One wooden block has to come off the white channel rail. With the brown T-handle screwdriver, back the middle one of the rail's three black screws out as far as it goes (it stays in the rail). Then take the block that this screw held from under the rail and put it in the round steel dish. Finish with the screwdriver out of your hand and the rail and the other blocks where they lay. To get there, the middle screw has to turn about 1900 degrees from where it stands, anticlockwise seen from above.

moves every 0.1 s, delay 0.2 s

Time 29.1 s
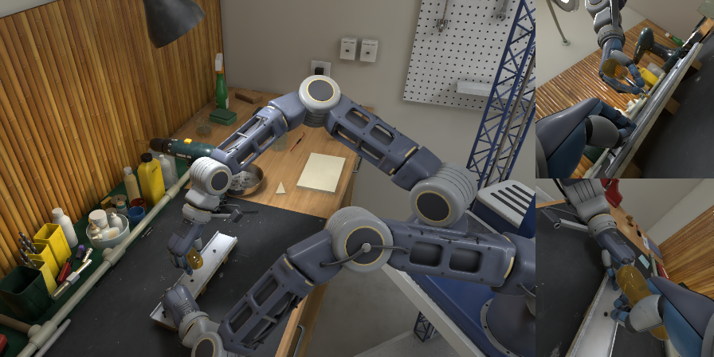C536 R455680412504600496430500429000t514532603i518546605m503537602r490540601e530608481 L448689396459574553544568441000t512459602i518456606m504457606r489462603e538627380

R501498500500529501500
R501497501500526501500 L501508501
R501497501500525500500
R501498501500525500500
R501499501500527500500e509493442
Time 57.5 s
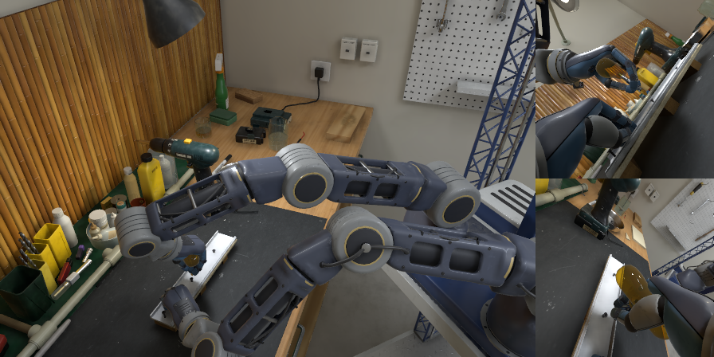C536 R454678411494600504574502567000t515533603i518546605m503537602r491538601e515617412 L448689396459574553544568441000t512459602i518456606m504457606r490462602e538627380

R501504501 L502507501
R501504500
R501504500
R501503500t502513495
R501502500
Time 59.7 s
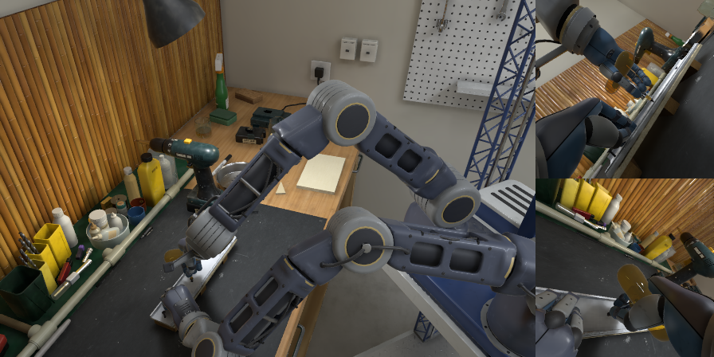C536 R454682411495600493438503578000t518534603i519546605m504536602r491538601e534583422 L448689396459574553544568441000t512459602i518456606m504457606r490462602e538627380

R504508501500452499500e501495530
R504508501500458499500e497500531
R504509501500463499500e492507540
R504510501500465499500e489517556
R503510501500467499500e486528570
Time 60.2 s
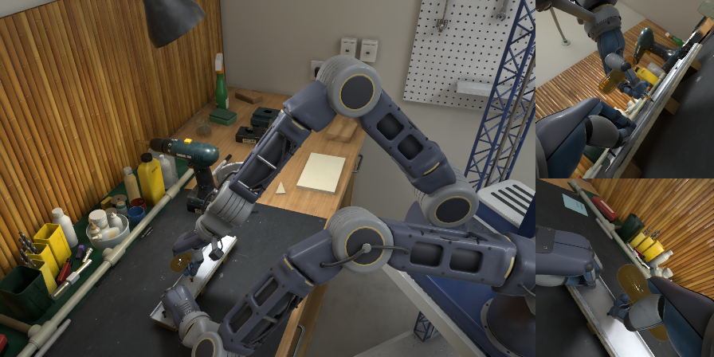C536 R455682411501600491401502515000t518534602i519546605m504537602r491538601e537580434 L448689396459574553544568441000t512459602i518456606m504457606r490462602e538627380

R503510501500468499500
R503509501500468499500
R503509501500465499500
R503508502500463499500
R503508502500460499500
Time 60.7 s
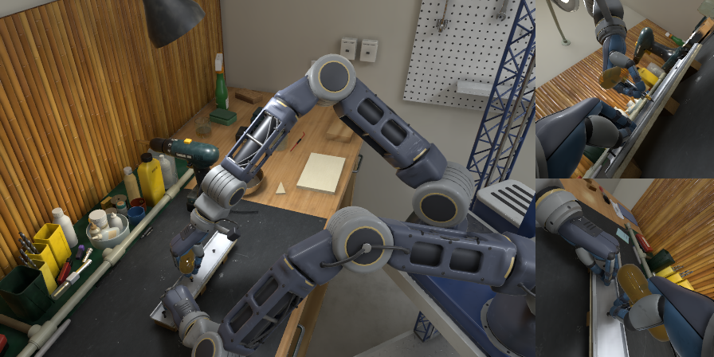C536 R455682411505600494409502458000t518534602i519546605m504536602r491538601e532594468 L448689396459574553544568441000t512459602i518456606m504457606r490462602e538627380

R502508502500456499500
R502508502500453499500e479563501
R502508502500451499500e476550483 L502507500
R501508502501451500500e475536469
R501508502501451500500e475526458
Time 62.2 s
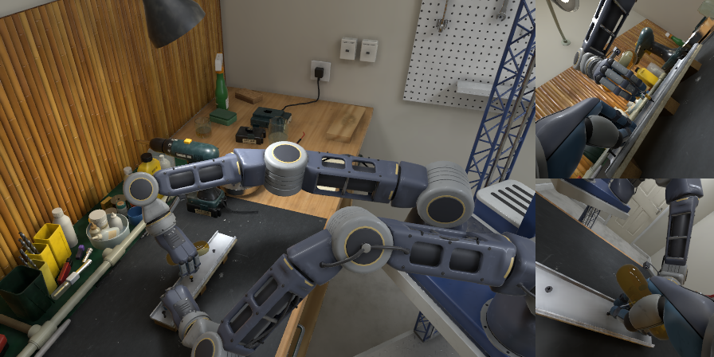C536 R454680412504600508569503428000t517534602i519547605m504537603r491538601e509636449 L448689396459574553544568441000t512459602i518456606m504457606r490462602e538627380

R502497501500531500500e509497544
R502499501500545500500
R502499501500554500500e526490564
R503498501500557500500
R503498500499556501500
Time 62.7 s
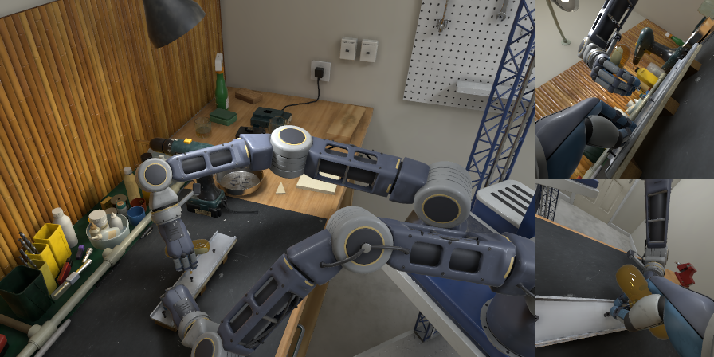C536 R454678413507600506533504406000t517534602i519547605m504537603r491538601e514633465 L448689396459574553544567441000t512459602i518456606m504457606r490462602e538627380

R503498499499552501500e528460527
R503499499499548501500 L502508500
R502499499499543501500
R502499499499539500500
R502499498499537500500
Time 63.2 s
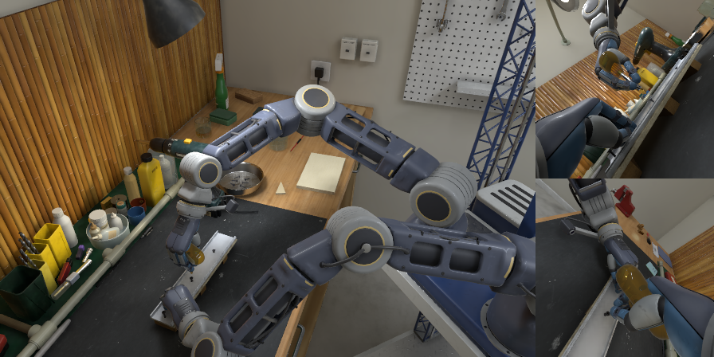C536 R455678412509600498439504421000t517534602i519547605m504537603r491538601e528615483 L448689396459574553544568441000t512459602i518456606m504457606r490462602e538627380

R502499499500536500500e513444440
R501498499500536500500
R501498499500536501500e511465431
R501497499500538501500
R500498500500541500500
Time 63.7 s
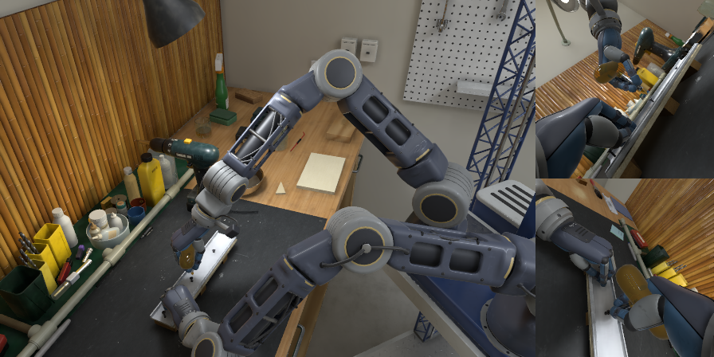C536 R456678412506600493403504477000t517534602i519547605m504537603r491538601e536585457 L448689396459574554544568441000t512459602i518456606m504457606r490462602e538627380

R499498499500544501500 L502507501
R500499499501550501500
R500499499501555500500e486515468
R500500499500558499500
R501501499500559499500
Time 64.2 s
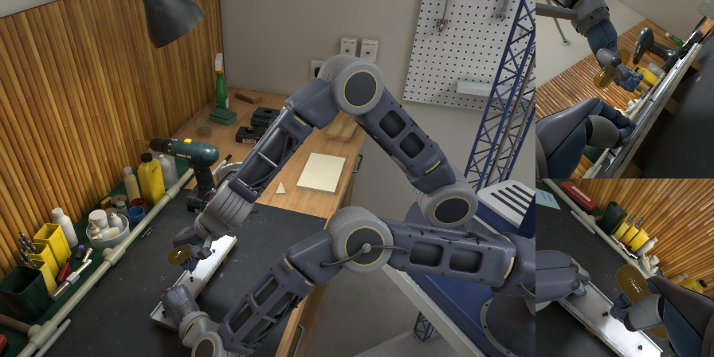C536 R455677411498600491415503553000t517534602i519547605m504537603r491538601e537579431 L448689396459574553544568441000t512459602i518456606m504457606r490462602e538627380

R501501499501558499500
R501501499501558499500e472542480
R501501499500558499500
R501501500500556499500
R500500500500546500500
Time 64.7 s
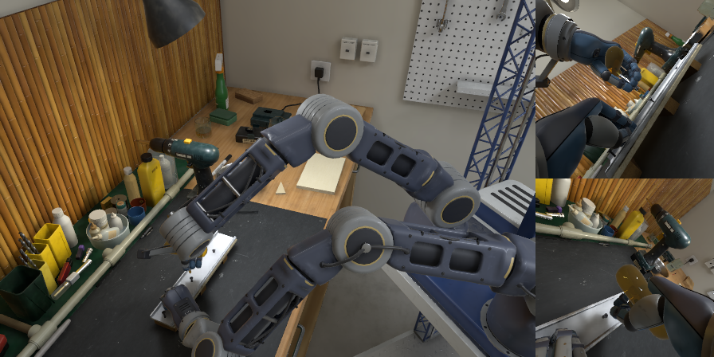C536 R454677411491600498517503599000t517534602i519547605m504537603r491538601e523600416 L448689396459574553544568441000t512459602i518456606m504457606r490462602e538627380

R500500500500534500500t499512495m500499499
R501499500500519500500
hold
R501499501500501500500
hold
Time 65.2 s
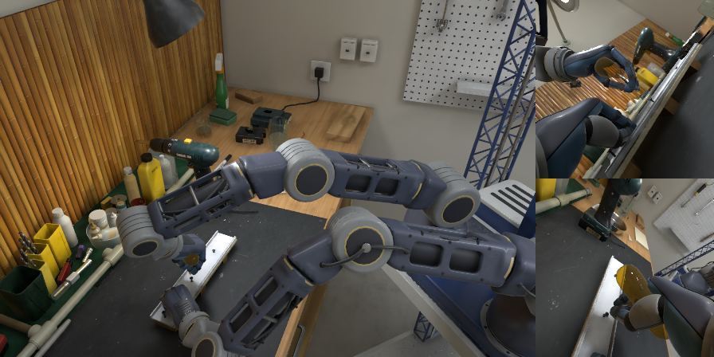C536 R454677411492600504572503570000t518534602i519547605m504537603r491538601e516614414 L448689396459574553544568441000t512459602i518456606m504457606r490462602e538627380

hold
R501501501499502499500
R501503501499505499500
R501504501
R501504500500502500500
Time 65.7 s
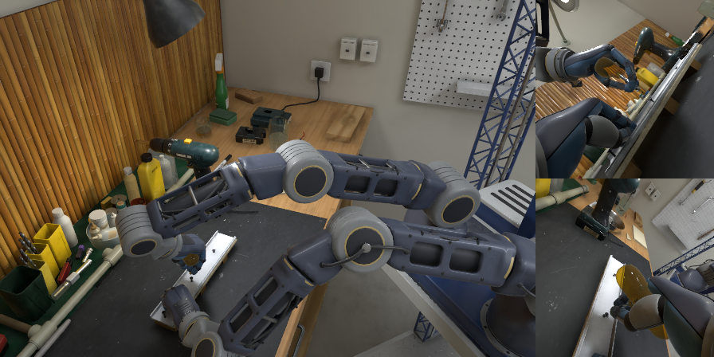C536 R454678411493600504573503568000t518534602i519546605m504537602r491538601e515616414 L448689396459574553544568441000t512459602i518456606m504457606r490462602e538627380

R501505500
R501505501
R501503501
R501502500
R501502500
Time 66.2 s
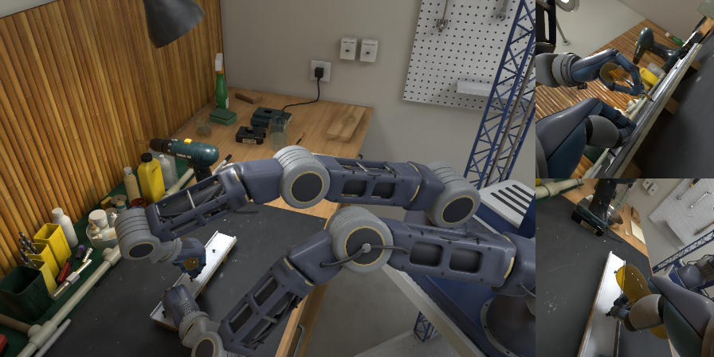C536 R454681412493600504576503565000t518534602i519546605m504537602r491538601e514618414 L448689396459574553544568441000t512459602i518456606m504457606r490462602e538627380

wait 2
R501505500
R502508500500498500500
R502508500500490500500
R502508500500480500500e506483501
R502508499500468500500t497512495m500500501e511472502
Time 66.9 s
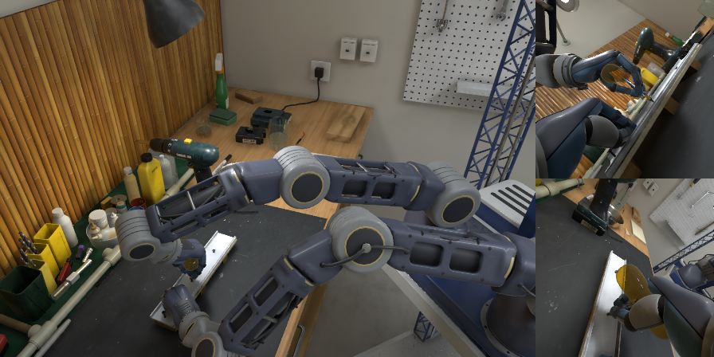C536 R454681412493600504576503565000t518534602i519546605m504537602r491538601e514618414 L448689396459574553544568441000t512459602i518456606m504457606r490462602e538627380

R503508499500458499500e516465503
R503508500500453499500
R503508500500452499500
R503508500500451499500
R504508500500451499500e517471516
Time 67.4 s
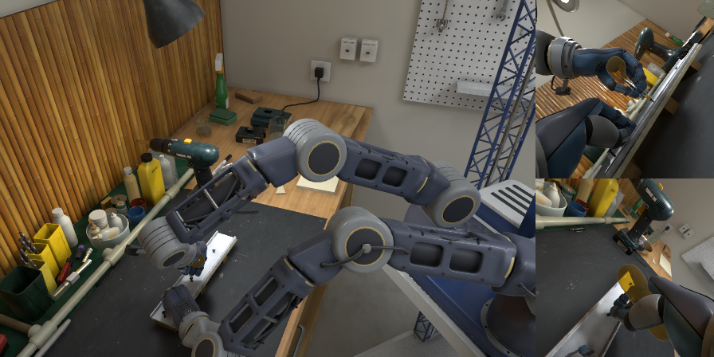C536 R454681411491600499526503597000t518534602i519546605m504536602r491538601e522602416 L448689396459574553544568441000t512459602i518456606m504457606r490462602e538627380

R504508500500452499500e516475520
R504507501500452499500
R504507501500452499500
R504508501501452499500
R504508502501452499500
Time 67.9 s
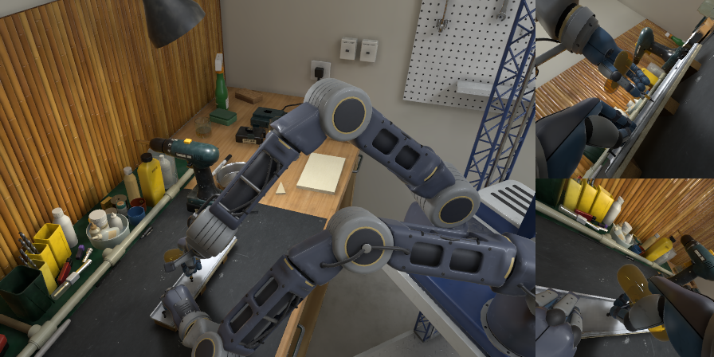C536 R454681411495600493436502577000t518534602i519546605m504536602r491538601e534583426 L448689396459574553544568441000t512459602i518456606m504457606r490462602e538627380

R504507502500453498500e502496531
R504508502500458498500e498501534
R504508503501464499500e494508539
R504509502501467499500e491516549
R503509503500468499500
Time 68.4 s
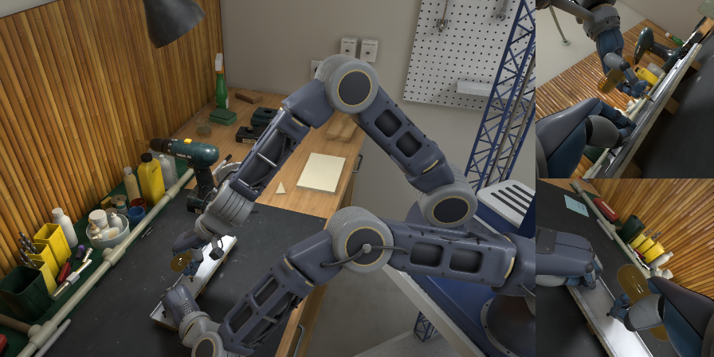C536 R455681411501600492401502513000t518534602i519546605m504536603r491538601e536580438 L448689396459574553544568441000t512459602i518456606m504457606r490462602e538627380

R503509503500468499500
R503509503501468499500
R502508503501467499500
R502508503500464499500
R502508503500461499500
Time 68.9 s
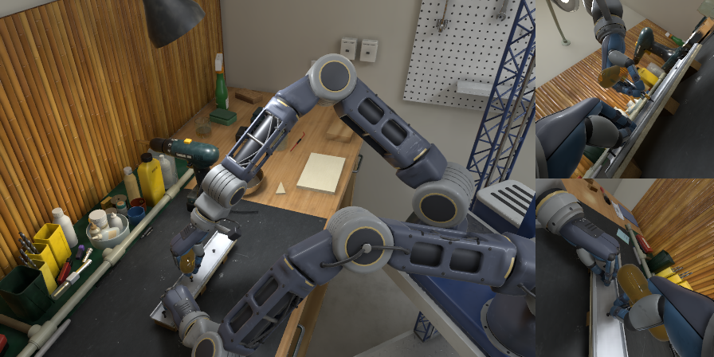C536 R455681411505600495410502457000t518534602i519546605m504536603r491538601e533593468 L448689396459574553544568441000t512459602i518456606m504457606r490462602e538627380

R501507503500457499500e482570521
R501507503501453499500e479563502
R501507503500452500500 L502507500
R500507502500452500500
R500507502501452500500
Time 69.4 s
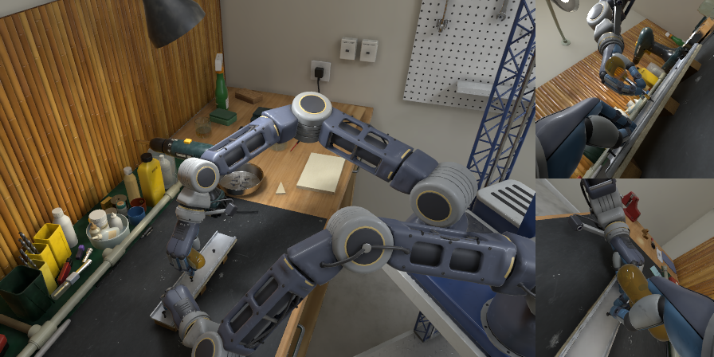C536 R455681412508600500461503408000t518534602i519546605m504537603r491538601e524626483 L448689396459574553544568441000t512459602i518456606m504457606r490462602e538627380

R500507501501452500500
R500508501501452500500
R500507501501455500500 L501507501
R501507501501464500500
R501505501501477500500
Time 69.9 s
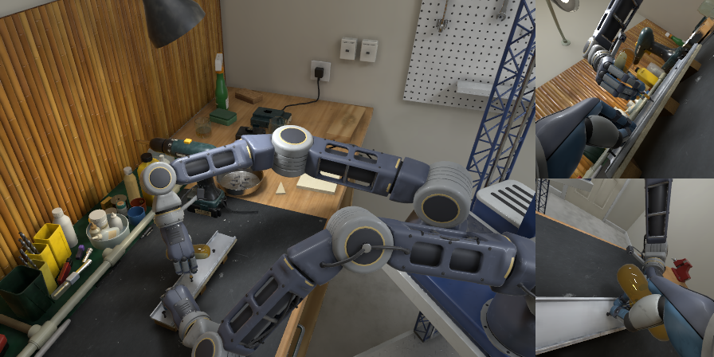C536 R454681412505600505545502411000t518535602i519546605m504537603r491538601e512636461 L448689396459574553544568441000t512459602i518456606m504457606r490462602e538627380

R501500501501493500500
R502495501501504500500
R502489501
R501486501500506501500e501496509
R501491500500515501500
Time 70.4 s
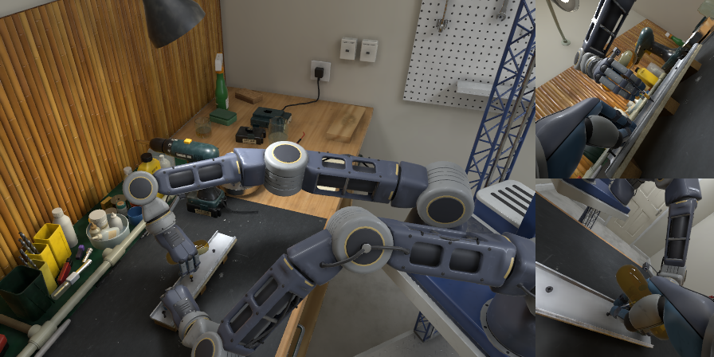C536 R454680413504600507570502428000t517535602i519546605m504537603r491538601e509636448 L448689396459574553544568441000t512459602i518456606m504457606r490462602e538627380

R501497501500529500500
R502498501500543500500
R503498501500553500500e526488564
R503499501500558500500
R502499500499557501500e530472544
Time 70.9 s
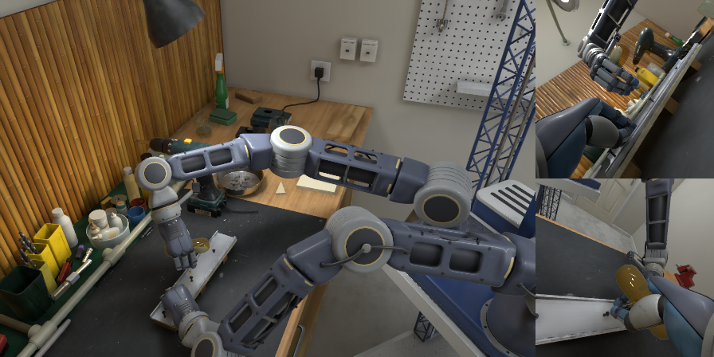C536 R454677413506600506535503406000t517535602i519546605m504537603r491538601e514633465 L448689396459574553544567441000t512459602i518456606m504457606r490462602e538627380

R503498499499552501500 L502507500
R503498499499547501500
R502499500499543501500
R502500499499540500500e516441473
R502499498499538500500
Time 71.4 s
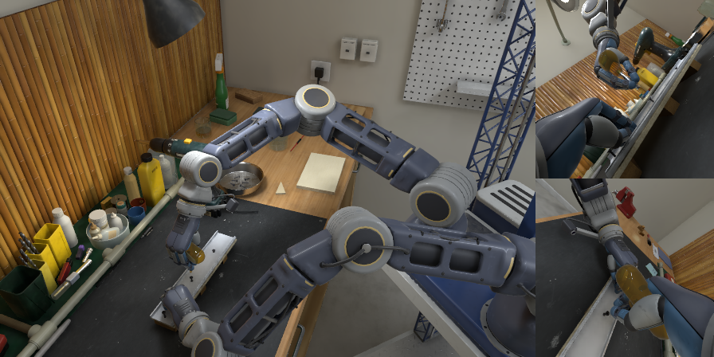C536 R455677412507600498435504424000t517535602i519546605m504537603r491538601e530608481 L448689396459574553544567441000t512459602i518456606m504457606r490462602e538627380

R502498498500536500500
R501498499500536500500e512453434
R501498500500536501500
R501497500500537501500
R501497499500542500500e504489451
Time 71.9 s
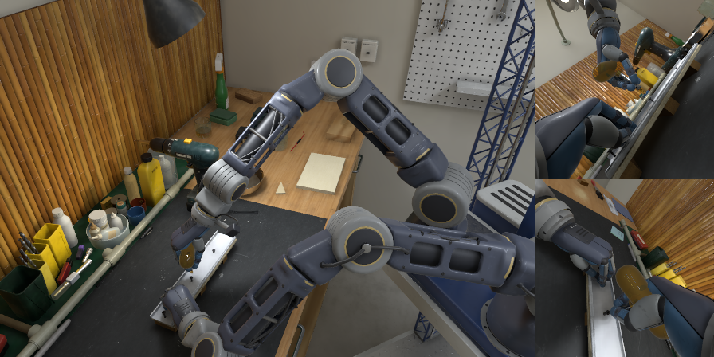C536 R455677412505600494403504476000t517535602i519546605m504537603r491538601e536585459 L448689396459574553544568441000t512459602i518456606m504457606r490462602e538627380

R500498499500546500500m500499499
R499499499500551501500 L502507501
R500500499501556500500e485515467
R501500498501558499500
R501501499501558499500
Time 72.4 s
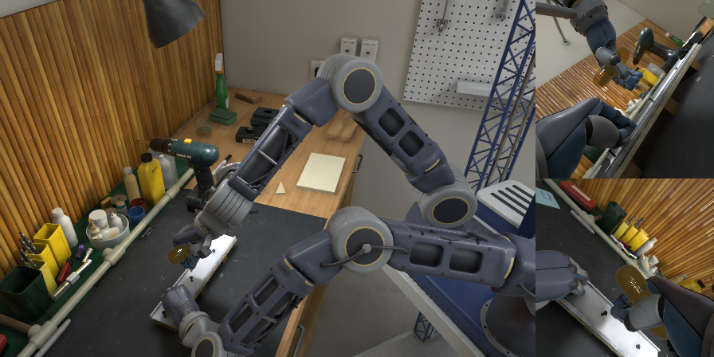C536 R455676412498600491415503553000t517535602i519546605m503537603r491538601e537580433 L448689396459574553544568441000t512459602i518456606m504457606r490462602e538627380

R501501498500558499500e474536475
R501501499500558499500
R501501500500558499500
R500501499500556499500
R500500500500547499500t499511495i498490496e477547495
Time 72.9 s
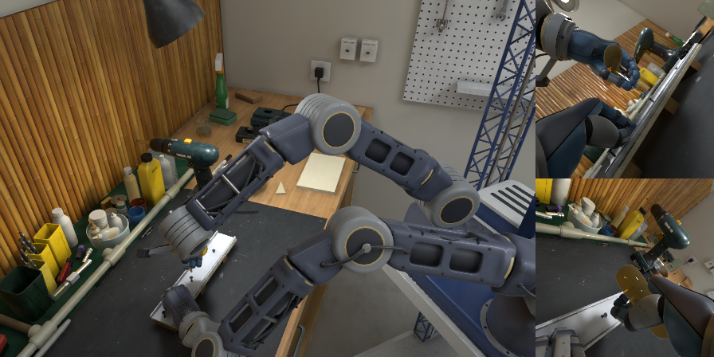C536 R454676412492600497506503600000t517535602i519546605m503537603r491538601e525595419 L448689396459574553544568441000t512459602i518456606m504457606r490462602e538627380

R501500500500534500500
R501499501500519500500
hold
hold
L502507500
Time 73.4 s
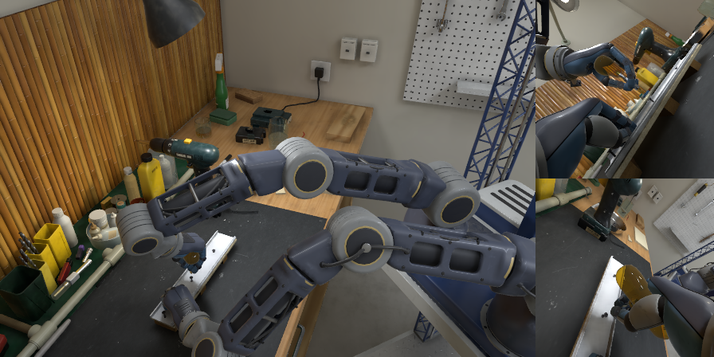C536 R454677411493600503572503569000t517535602i517547605m503537603r491538601e515615416 L448689396459574553544568441000t512459602i518456606m504457606r490462602e538627380

R501500500500500500500
R501501500500503501500
R500503500501505502500
R500504501501504501500
R500504501
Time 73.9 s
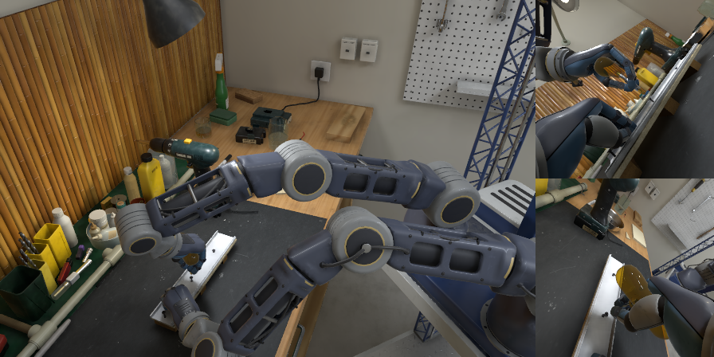C536 R454677411492600504574503567000t517535602i517547605m503537603r491538601e515615416 L448689396459574553544568441000t512459602i518456606m504457606r490462602e538627380

R501504501
R501504500
R501504500
R501503500
hold
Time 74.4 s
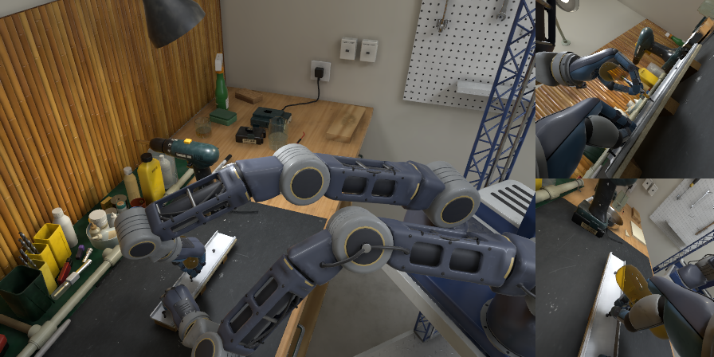C536 R453680412492600505576503565000t517535602i517547605m503537603r491538601e514618415 L448689396459574553544568441000t512459602i518456606m504457606r490462602e538627380

R501501500
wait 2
R502504500
R502507500500498500500
R502507500500490500500
R502507499500480500500
R502507499500468500500e511472503
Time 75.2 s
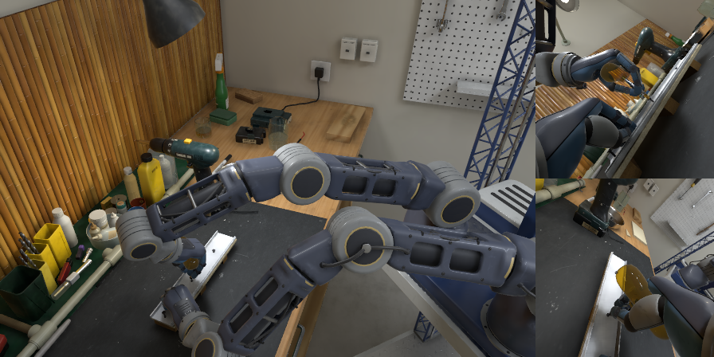C536 R453681412491600504572503569000t517534602i517547605m503536602r491538601e515616415 L448689396459574553544568441000t512459602i518456606m504457606r490462602e538627380

R503507499499458500500
R503507500499453499500
R503507499500452499500m500501501 L501507501
R503507499500452499500e518470513
R504507500500452499500e517473518
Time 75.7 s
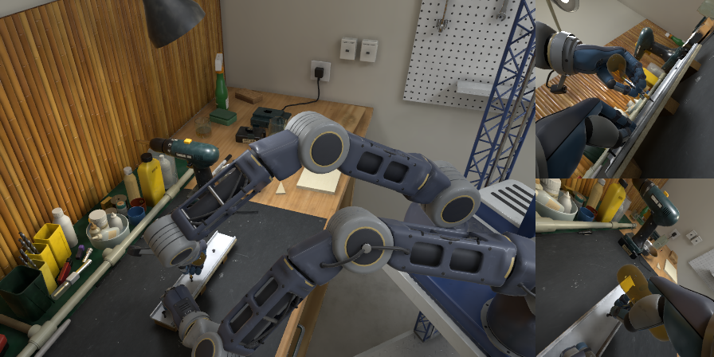C536 R454681411490599498517504599000t518534602i517546605m504536602r491538601e522601417 L448689396459574554544568441000t512459602i518456606m504457606r490462602e538627380

R504507500500452499500e516475519
R504507500500452499500e515478520
R504507501500452499500e513482523
R505507501500452499500e511487525
R505507502500452499500e508491527
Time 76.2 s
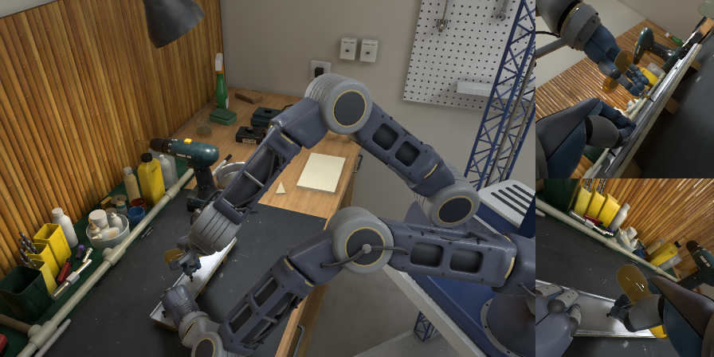C536 R454681411495600491429503571000t518534602i517547605m504536602r491538601e533583428 L448689396459574554544568441000t512459602i518456606m504457606r490462602e538627380

R504507502500453499500e504496530
R504507502501458499500e499502533
R504507502501463499500e495510541
R504508503500466499500e491519552
R503508503500468498500e489530562
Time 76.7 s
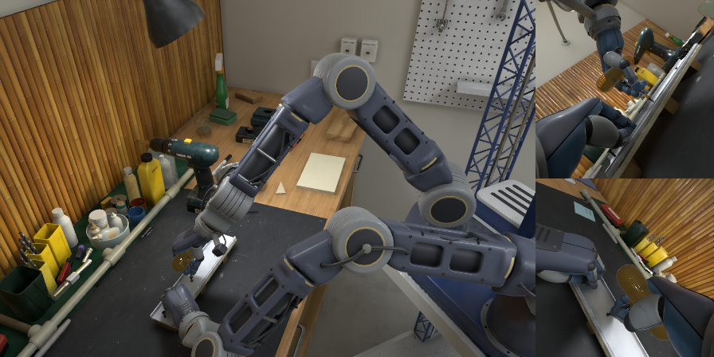C536 R455681411503600491400503500000t518535602i517547605m503537603r491538601e536582445 L448689396459574554544568441000t512459602i518456606m504457606r490462602e538627380

R503508503501468499500e488541566
R503508503500467499500
R503508503500465499500
R502507503500463499500
R502507503500460499500 L502507500
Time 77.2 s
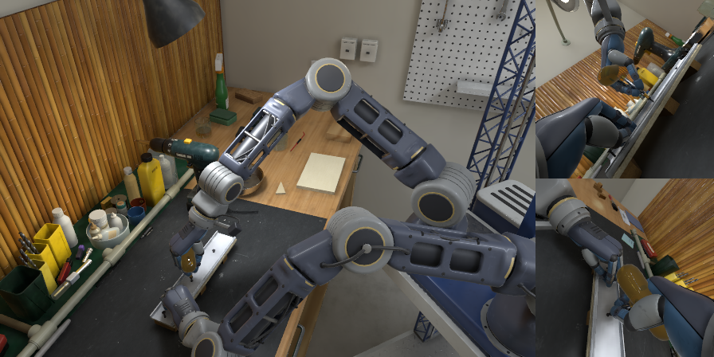C536 R455681411507600494414503449000t518535602i517547605m503537603r491538601e532596471 L448689396459574553544568441000t512459602i518456606m504457606r490462602e538627380

R502507503500456499500
R501507503501453499500e478557494
R501507503501452500500
R501507503501452500500
R500507503501452499500
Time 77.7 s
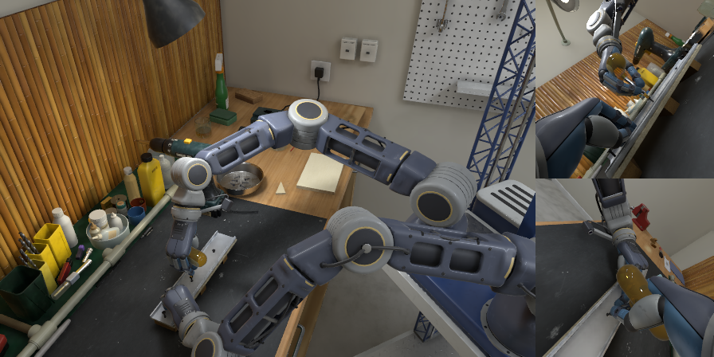C536 R455680412509600501474503403000t518535602i517547605m503537603r491538601e524627482 L448689396459574553544568441000t512459602i518456606m504457606r490462602e538627380

R500507502501452499500
R500507502501452500500
R501507501501458500500
R501507501501468500500 L502507501
R501503502501483500500
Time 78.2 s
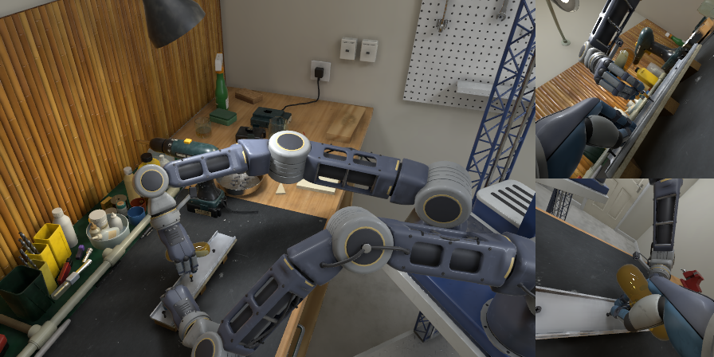C536 R454680412505600507562503421000t517535602i517547605m503537603r491538601e510636452 L448689396459574553544568441000t512459602i518456606m504457606r490462602e538627380

R501498502501498500500
R501492502501505500500
R502486502t498511496m501499499
R502487500500508500500e502497511
R501493500500519500500
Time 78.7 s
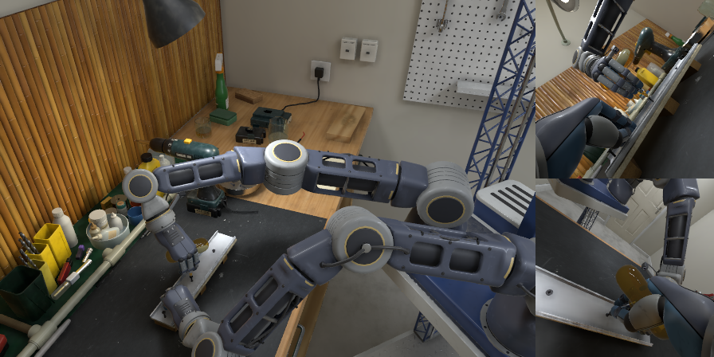C536 R454678413504600509569503428000t517535602i517547605m503537603r491538601e509636448 L448689396459574553544568441000t512459602i518456606m504457606r490462602e538627380

R501498501500534500500
R502499501500548500500
R503499501500555500500e528487565
R503498501500558501500
R503498500499556501500e530471542
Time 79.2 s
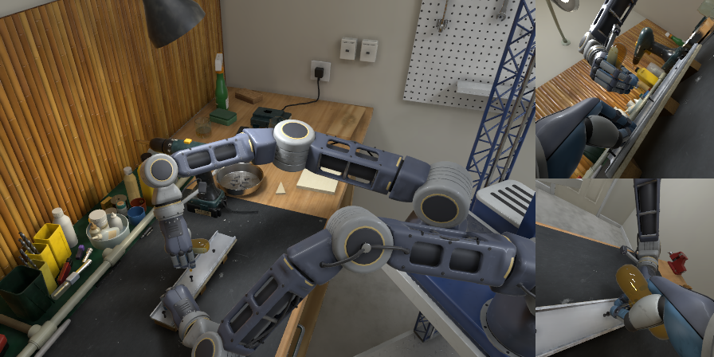C536 R454676413509599505508505400000t518534602i518547605m504537603r491538601e517631473 L448689396459574553544567441000t512459602i518456606m504457606r490462602e538627380

R503498499499552501500 L502507500
R502499499499547501500
R502499499499542501500
R502499499499539500500
R502499499499538500500
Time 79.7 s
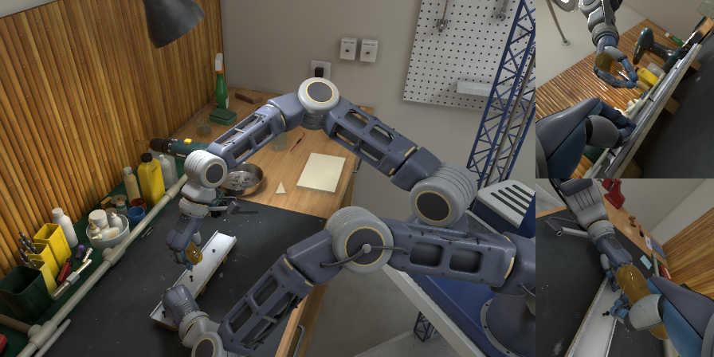C536 R455676412509600497431504428000t518534602i518547605m504537603r491538601e529613483 L448689396459574553544568441000t512459602i518456606m504457606r490462602e538627380

R502499499500537500500e513446441
R501498499500536500500
R501498499500537500500
R501497499500540501500e507479442
R500497499500543501500
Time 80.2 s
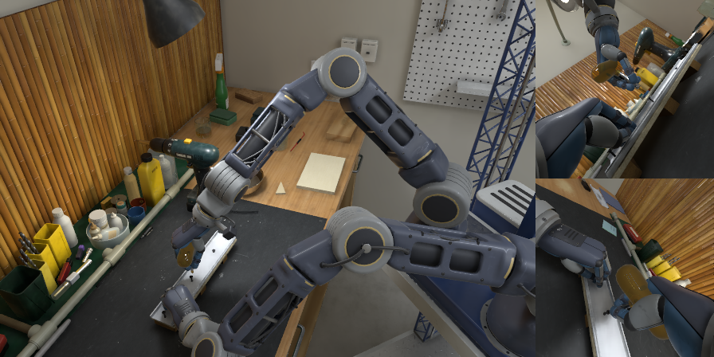C536 R455677412505600492401505488000t518534602i518547605m504537603r491538601e536584458 L448689396459574553544568441000t512459602i518456606m504457606r490462602e538627380

R499498499500547501500 L501507501
R500499499500552500500
R500500499501556500500e483518468
R500501499501558499500
R501501499500559499500
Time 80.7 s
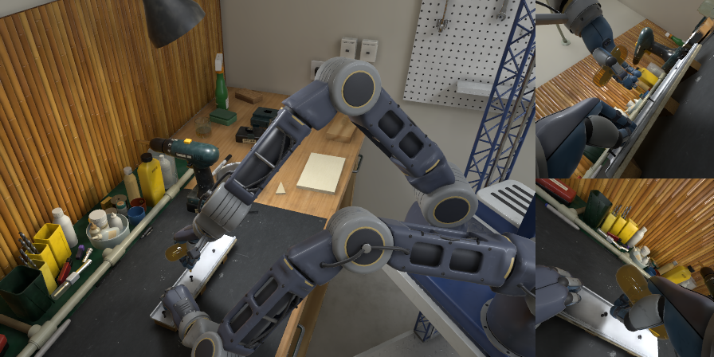C536 R455676411496599490426504568000t518534602i518547605m504537603r491538601e537580433 L448689396459574553544567441000t512459602i518456606m504457606r490462602e538627380

R501501499500559499500
R501501499500558499500e471543480
R501501499500557499500
R500500500500553499500
R500500500500542499500
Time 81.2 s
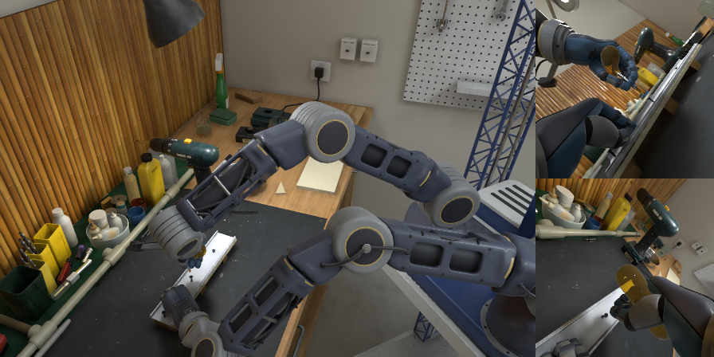C536 R454676411490599498525504597000t518534602i518547605m504537603r491538601e524596419 L448689396459574553544567441000t512459602i518456606m504457606r490462602e538627380

R501500501500528500500
R501499500500513500500
R501499500
L502507500
hold
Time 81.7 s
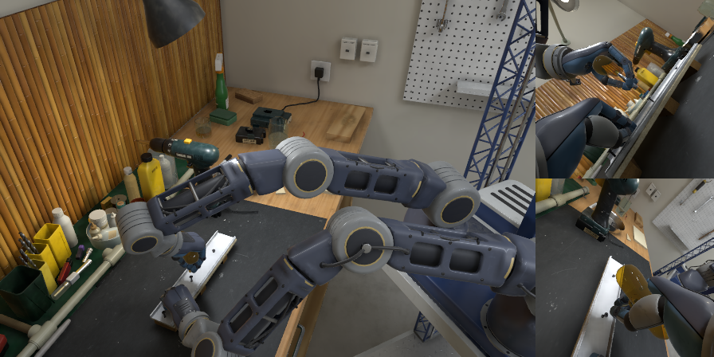C536 R454676411491600504572504569000t518534602i518547605m504537603r491538601e516614416 L448689396459574553544567441000t512459602i518456606m504457606r490462602e538627380

R501500500
R501502500500499499500
R501504501499498498500
R501504501
R501504500
R501504500
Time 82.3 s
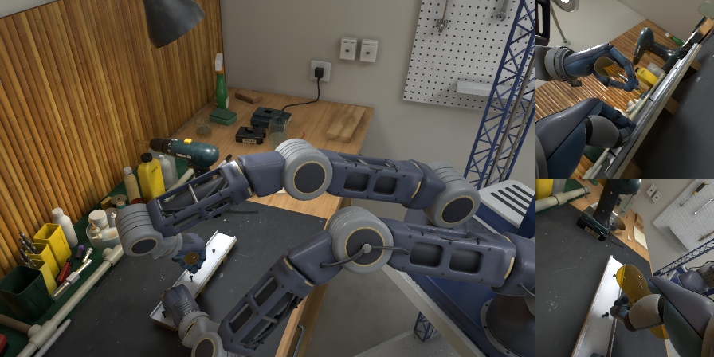C536 R454678412493600503571503570000t518534602i518547605m504537603r491538601e515615416 L448689396459574553544568441000t512459602i518456606m504457606r490462602e538627380

R501504500t497512495
R501503500
R501502500
hold
hold
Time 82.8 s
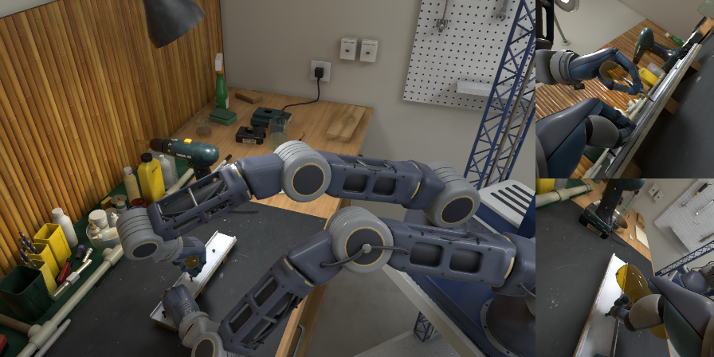C536 R454680411493600503571503570000t518534602i518547605m504537603r491538601e515616416 L448689396459574553544568441000t512459602i518456606m504457606r490462602e538627380

R501504500m500501500
R502507500500499500500
R502507500500491500500e501495502
R502507500500481500500e505485503
R502507500500470499500e510476503
R503507500500461499500e514469504
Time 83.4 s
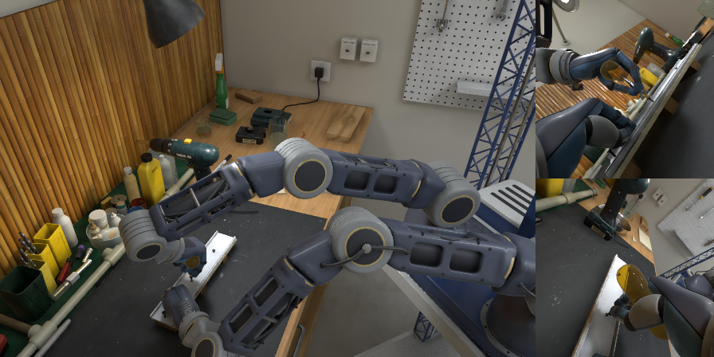C536 R454680411492600502565503576000t518535602i518547605m504537602r491538601e515615416 L448689396459574553544568441000t512459602i518456606m504457606r490462602e538627380

R503507500500457499500e516467507
R503507500500456499500e517468510
R504507500500456499500e517471513
R504507501500456499500e517473515
R504507501500455499500e516476517
